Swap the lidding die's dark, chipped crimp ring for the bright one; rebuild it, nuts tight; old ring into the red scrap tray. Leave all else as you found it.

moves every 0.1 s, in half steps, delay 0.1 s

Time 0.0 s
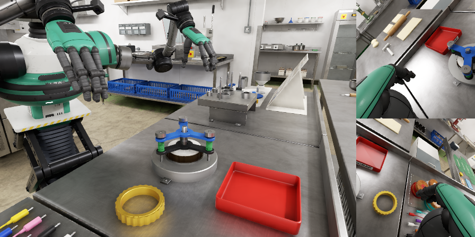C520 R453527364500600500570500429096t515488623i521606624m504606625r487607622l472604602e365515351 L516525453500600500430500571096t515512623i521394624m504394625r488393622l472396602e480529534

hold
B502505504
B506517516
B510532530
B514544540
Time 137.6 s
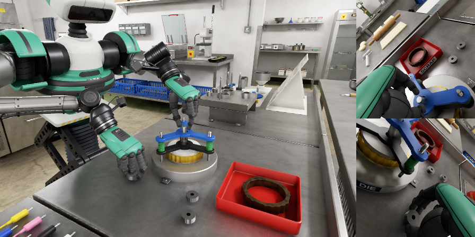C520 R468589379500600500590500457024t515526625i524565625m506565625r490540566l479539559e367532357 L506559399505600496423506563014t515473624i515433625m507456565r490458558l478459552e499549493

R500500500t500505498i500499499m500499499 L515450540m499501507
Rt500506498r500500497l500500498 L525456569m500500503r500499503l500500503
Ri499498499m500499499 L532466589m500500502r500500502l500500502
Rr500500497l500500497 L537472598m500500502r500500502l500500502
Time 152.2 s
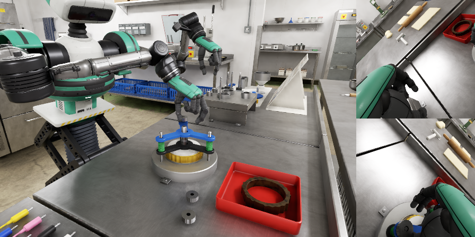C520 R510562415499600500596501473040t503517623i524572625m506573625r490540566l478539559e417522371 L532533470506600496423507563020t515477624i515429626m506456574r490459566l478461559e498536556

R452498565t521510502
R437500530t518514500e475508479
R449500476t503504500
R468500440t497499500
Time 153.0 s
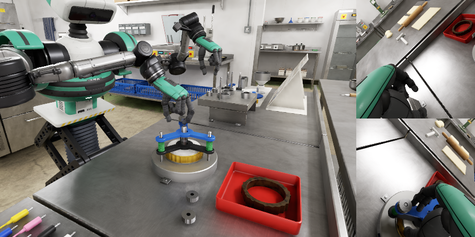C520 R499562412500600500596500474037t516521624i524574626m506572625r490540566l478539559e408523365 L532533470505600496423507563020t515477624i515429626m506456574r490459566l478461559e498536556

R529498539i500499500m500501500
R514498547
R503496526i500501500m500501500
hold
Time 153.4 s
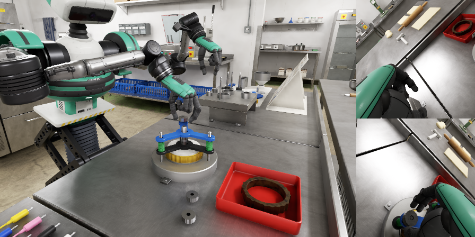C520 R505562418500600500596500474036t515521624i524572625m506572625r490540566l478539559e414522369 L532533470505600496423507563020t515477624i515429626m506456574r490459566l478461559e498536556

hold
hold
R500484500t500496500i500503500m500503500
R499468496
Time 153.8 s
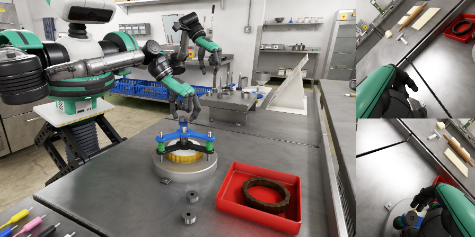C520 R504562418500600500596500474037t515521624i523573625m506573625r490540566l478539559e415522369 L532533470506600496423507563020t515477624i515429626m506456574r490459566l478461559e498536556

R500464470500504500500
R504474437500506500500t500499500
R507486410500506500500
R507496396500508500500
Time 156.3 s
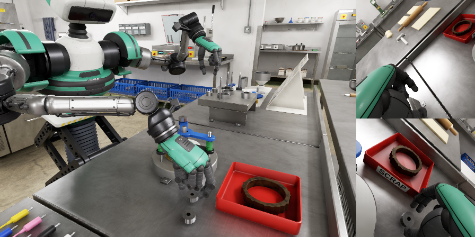C520 R508586357500600500590500457035t515522624i523572625m506571625r490540566l478539559e401532363 L532533470506600496423507563020t515477624i515429626m506456574r490459566l478461559e498536556

R500520500t500504500i500496500m500495500
Rt500504500i500496500m500495500
Rt500504500i500496500m500495500
Rt500504500i500496500m500495500
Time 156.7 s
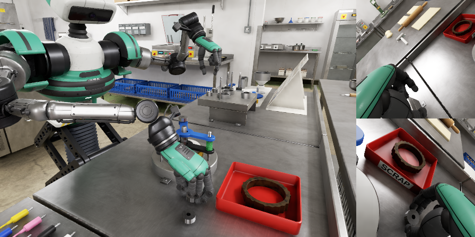C520 R508589357500600500590500457025t515526624i523567625m506565625r490540566l478539559e401534363 L532533470505600496423507563020t515477624i515429626m506456574r490459566l478461559e498536556

Rt500501500i501500500m500499500
Rt500505499i500499500m500499499r500500498l501500499
Rr500500497l501500498
Rt500507498i499497499m500497499r500500497l500500497
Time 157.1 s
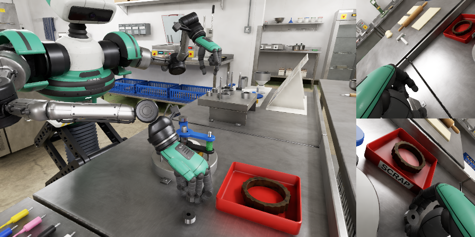C520 R508589357500600500590500457023t515527625i524566626m506564625r490540565l479539559e401534363 L532533470506600496423507563020t515477624i515429626m506456574r490459566l478461559e498536556

Rt500506499r500500497
R500498500l500501498
R500488500r500501498
R500476500
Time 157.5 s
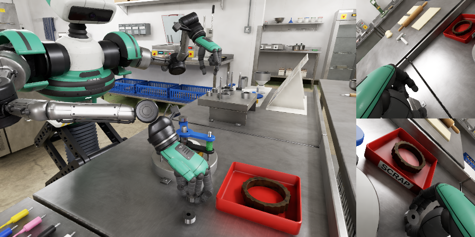C520 R508589357500600500590500457023t515527625i523566625m506564625r490540562l479540556e401534363 L532533470505600496423507563020t515477624i515429626m506456574r490459566l478461559e498536556

R500454500
R498432500
R498412500
R501406504
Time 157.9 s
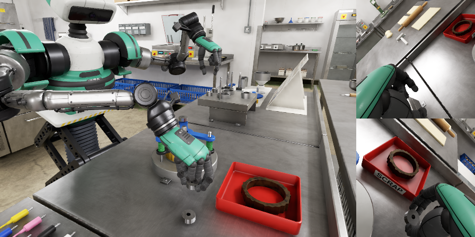C520 R508578357500600500590500457023t515527625i523566625m506564625r490541561l479541555e401530362 L532533470505600496423507563020t515477624i515429626m506456574r490459566l478461559e498536556

R504404512
R509408525500498500500
R518428548500488500500
R529448569500478500500
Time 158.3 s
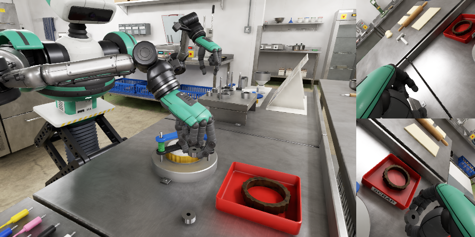C520 R510559361500600499591500458023t515527625i523566625m506564625r490541561l479541555e402522362 L532533470506600496423507563020t515477624i515429626m506456574r490459566l478461559e498536556

R535472582500474500500
R537490588500474500500
R537498588500474500500
R535500582500476500500
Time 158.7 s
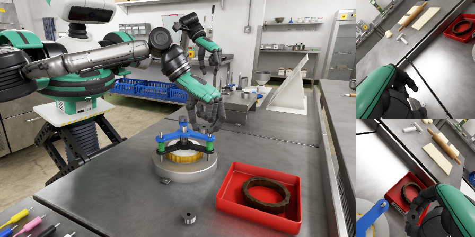C520 R516554376500600499596500473023t515527625i523566625m506564625r490541561l479541555e410520366 L532533470506600496423507563020t515477624i515429626m506456574r490459566l478461559e498536556

R526506561500482500500
R515510536500490500500
R504508514
R500502502
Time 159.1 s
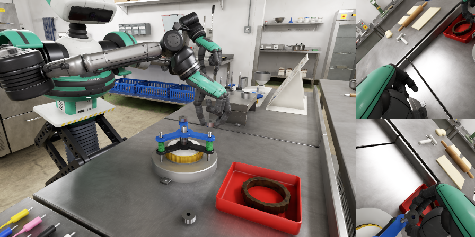C520 R522555389500600499599500487023t515527625i523566625m506564625r490541561l479541555e416520371 L532533470505600496423507563020t515477624i515429626m506456574r490459566l478461559e498536556

R500500498502500498500
R500498500
R498498500500500500500
hold
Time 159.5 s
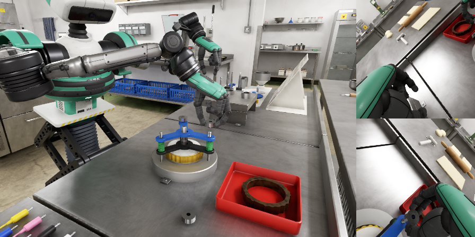C520 R522555389500600500599500487023t515527625i523566625m506564625r490541561l479541555e416521371 L532533470505600496423507563020t515477624i515429626m506456574r490459566l478461559e498536556

R500500500
R500508500
R500518500
R498520500
R498516500
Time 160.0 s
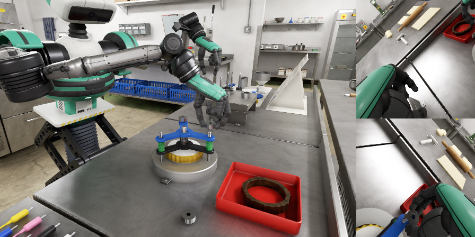C520 R522557389500600499599500487023t515527625i523566625m506564625r490541561l479541555e416521371 L532533470505600496423507563020t515477624i515429626m506456574r490459566l478461559e498536556

R500508500
R500502502t502506499r500501499l500500499
hold
hold
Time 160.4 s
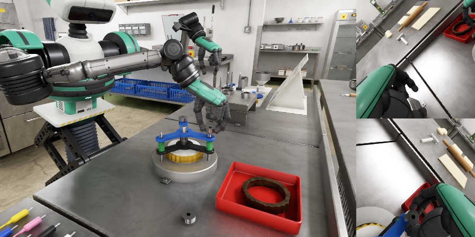C520 R522560389500600500599500487023t515527625i523566625m506564625r490541561l479541555e416522370 L532533470505600496423507563020t515477624i515429626m506456574r490459566l478461559e498536556

hold
hold
hold
R498498502
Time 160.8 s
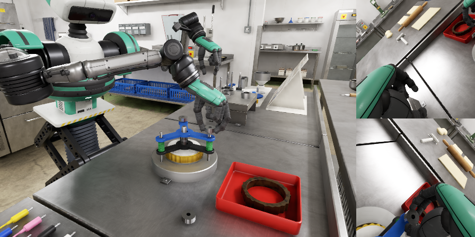C520 R522560389500600500599500487023t516527625i523566625m506564625r490542560l478541554e416522370 L532533470506600496423507563020t515477624i515429626m506456574r490459566l478461559e498536556

hold
hold
R500500502500506500500t500505499m500497499
R500504502500512500500
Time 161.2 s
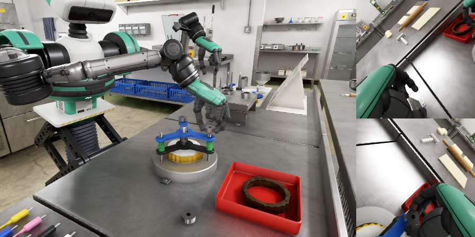C520 R522560389500600500599500486023t516528625i523566625m506564625r490542560l478541554e416522370 L532533470505600496423507563020t515477624i515429626m506456574r490459566l478461559e498536556

R500508500500520500500
R500510500500524500500
R500508500500522500500
R500504502500520500500
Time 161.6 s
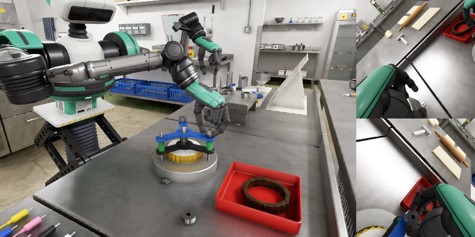C520 R522562389500600500596500472023t515527625i523566625m506564625r490542560l478541554e417522371 L532533470506600496423507563020t515477624i515429626m506456574r490459566l478461559e498536556

R500504502500536502500
R500504502500556502500
R500504502500566500500
R500502502500566500500
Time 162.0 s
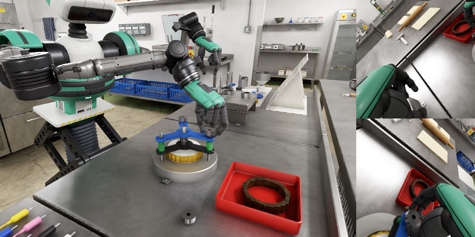C520 R522562390500600500583500444022t514527625i523566625m506564625r490542560l478541554e420521373 L531533470506600496423507563020t515477624i515429626m506456574r490459566l478461559e498536556

R500502502500566502500t503506499i500498500
R500504502498562502500
R500504502498540502500
R500502502500516500500
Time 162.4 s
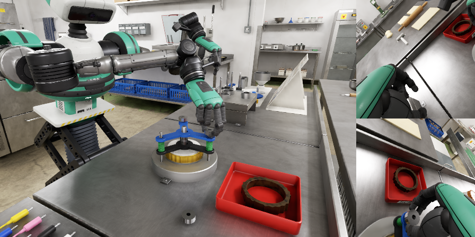C520 R522562389500600500551500414022t514528625i524566625m506564625r490542560l478541554e427519381 L532533470506600496423507563020t515477624i515429626m506456574r490459566l478461559e498536556

hold
hold
Rt502504499i500498500m500497499
R500500502t501501500i500499500m500499500
Rt500499500i500501500m500501500
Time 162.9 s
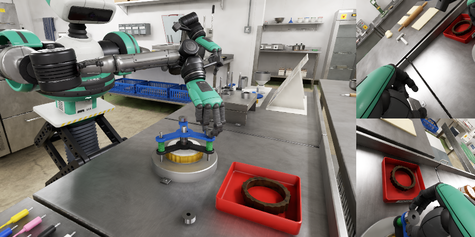C520 R522561389500600500548500412023t514527625i524566626m506565626r490542560l478541554e429519382 L532533470506600496423507563020t515477624i515429626m506456574r490459566l478461559e498536556

R500498502t500499500m500501500
R500496502t500498500i500502500m500502500
R496494499500498502500t500497500i500503500m500503500
R480496486500490500500t500494500i500506500m500506500r500500501l500500501
R468498474500482500500t501495500m500507500r500500502l500499502
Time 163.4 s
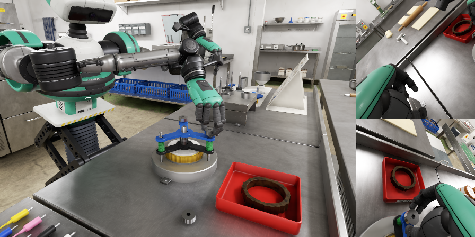C520 R521561390500600500549500413029t514524625i524569626m506568626r490542560l478541554e429518382 L532533470505600496423507563020t515477624i515429626m506456574r490459566l478461559e498536556

R489502463500478500500i500503500m500504500l501498503
R521500463500476500500r500500502l501499503
R539500489500476500500r500500502
R543500523500476500500l500500502
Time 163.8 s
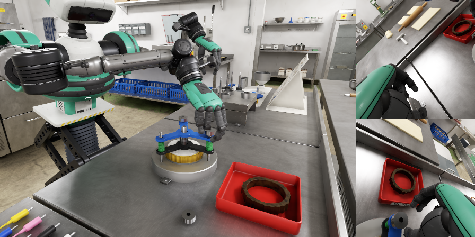C520 R521561382499600500562500422038t515520625i524573626m506573626r490542563l479539558e423519377 L531533470506600496423507563020t515477624i515429626m506456574r490459566l478461559e498536556

R544500543500476498500t503502500r499500502
R539498553500476498500t510504500
R504498566500478498500t516511500r500499501
R460500564500480500500t511513499r500499501e472512471
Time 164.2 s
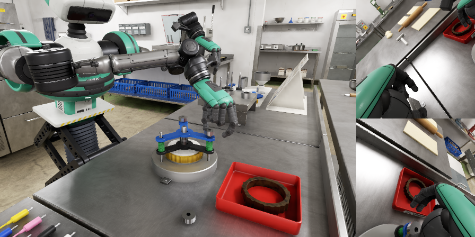C520 R528561389499600500574500433047t509511625i524573626m506573626r490542565l479539559e428519381 L531532470506600496423507563020t515477624i515429626m506456574r490459566l478461559e498536556

R438500522500484500500t502504500
R444498471t498499501
R452500442500498500500t497498500
R461502432t498498500m497489498
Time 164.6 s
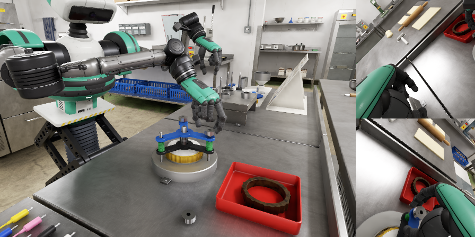C520 R519561394501600499582499443043t517522625i524575626m509585628r490541566l479539559e421521374 L532533471505600496423507563020t515477624i515429626m506456574r490459566l478461559e498536556

R504502439i497493499m498486497
R553500455502502502500i497489499m500496499
R561500492t499500500i499497500m500501500
R544502529
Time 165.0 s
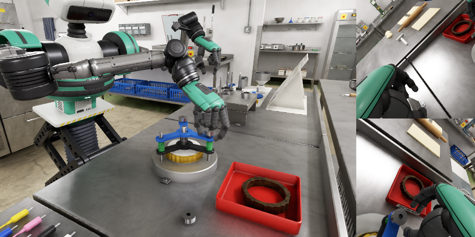C520 R522561382500600500582501442036t516520624i523572625m506571625r490541566l479539559e419521373 L531533470506600496423507563020t515477624i515429626m506456574r490459566l478461559e498536556

R534500544i501501500
R529498553t510504501
R498498565t516510501
R459500562t513514500
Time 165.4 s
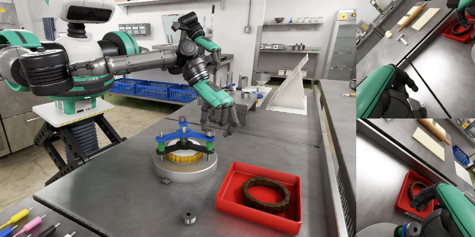C520 R528561391500600500582500443044t512514625i524573625m506573625r490541566l479539559e426520379 L531533470506600496423507563020t515477624i515429626m506456574r490459566l478461559e498536556

R440502520t503505499
R444498469t498500500
R452498442
R461502428t497498500m497489498
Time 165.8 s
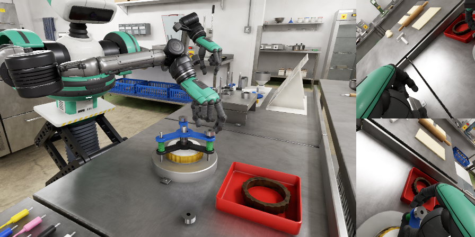C520 R519561394501600500582499443043t517522624i524574626m509586627r490541566l479539559e421520374 L532533471505600496423507563020t515477624i515429626m506456574r490459566l478461559e498536556

R504504435m497485497
R553500455i497489499m499495499
R562498494i499497499m500501500
R546500528
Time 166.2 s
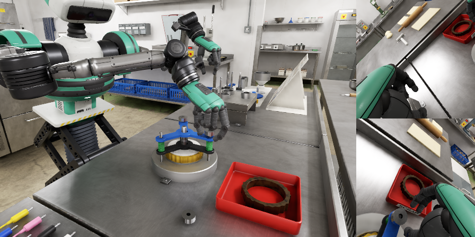C520 R522561383500600500582501442036t515521624i524572625m506571625r490541566l479539559e419520373 L531532470506600496423507563020t515477624i515429626m506456574r490459566l478461559e498536556

R534500544i500501500
R529500553t510504501
R496500565t517510501
R459502562t514514500
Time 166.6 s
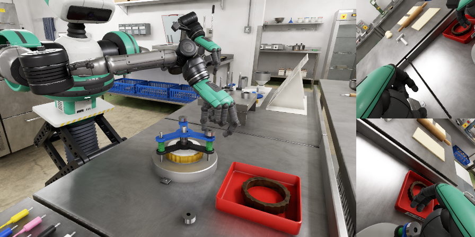C520 R528561392500600500582500443043t511514625i524573625m506573625r490541566l479539559e426519379 L531532470506600496423507563020t515477624i515429626m506456574r490459566l478461559e498536556

R442500518t503504499e463510462
R446498469t498500500
R452500442t496498500
R461502428m497490498
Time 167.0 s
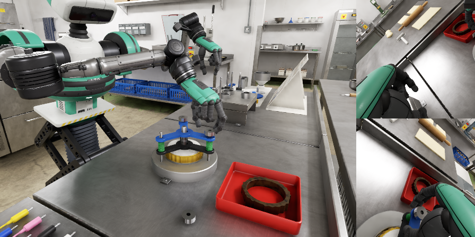C520 R519561394501600500582499443043t517522624i524574625m509585627r490541566l479539559e421521374 L532533471505600496423507563020t515477624i515429626m506456574r490459566l478461559e498536556

R504502435m497485498
R550500453i497489499m499495499
R562498494i499497500m500500501
R546500528
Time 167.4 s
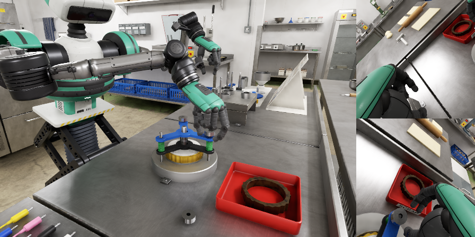C520 R522561382499600500581501442036t515521624i523572625m506571625r490541566l479539559e419521372 L531533470506600496423507563020t515477624i515429626m506456574r490459566l478461559e498536556

R536500544i500501500
R529498553t510504501m500501500
R496498565t516510501
R459500562t513514500
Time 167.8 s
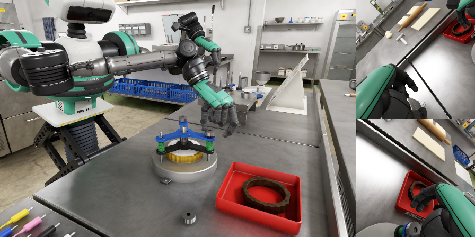C520 R528561391500600500582500442043t512515625i523573625m506573626r490541566l479539559e426520379 L531533470506600496423507563020t515477624i515429626m506456574r490459566l478461559e498536556

R442502518t502504500
R446498469t498500500
R452498442t496498500
R453502431m497490498
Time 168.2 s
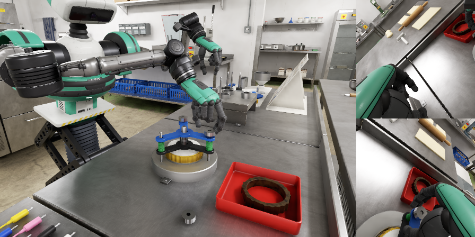C520 R519561394501600500582499443043t517522624i524574625m509585627r490541566l479539559e421520374 L532533471505600496423507563020t515477624i515429626m506456574r490459566l478461559e498536556

R464504452m498485497
Ri498488500m499495499
Rm500499500
Ri500499500m500502500
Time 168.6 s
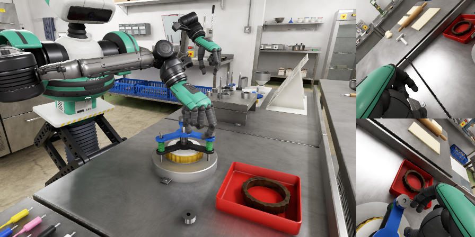C520 R513561386500600500582500442036t515521624i523572625m506571625r490541566l479539559e413520368 L531533470506600496423507563020t515477624i515429626m506456574r490459566l478461559e498536556

Ri500501500
Rm500501500
R498498498i500502500
Ri500501500
